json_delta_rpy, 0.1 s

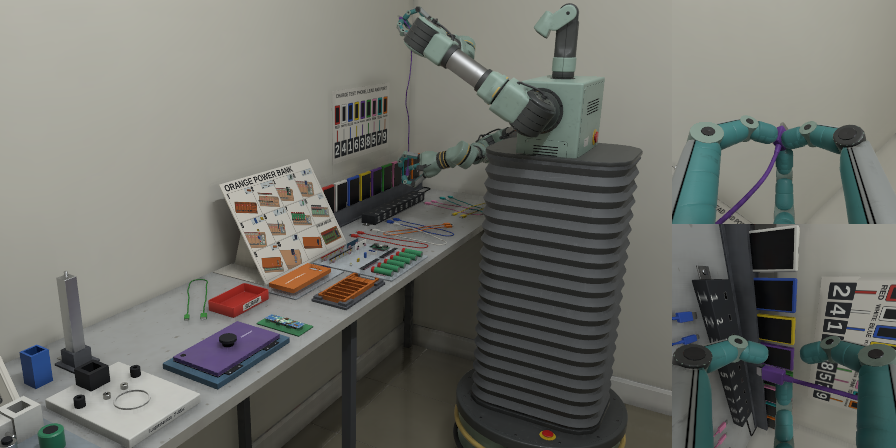R 550 -31 191, 94 1 -34, 30 -50 82, 36, tips 0 -26 133, 23 13 132, -23 13 133. L 565 -32 700, 91 0 42, -42 0 91, 9, tips 0 6 132, 14 -8 132, -14 -8 132. Base. Camera -467 1975 679, 52 -80 -29, -84 -54 0

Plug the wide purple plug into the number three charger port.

{"right": {"position": {"x": -11.8, "y": 0.1, "z": 4.7}, "rotation": {"roll": -1.5, "pitch": 1.4, "yaw": 0.5}}, "left": {"grip": 0.00}}
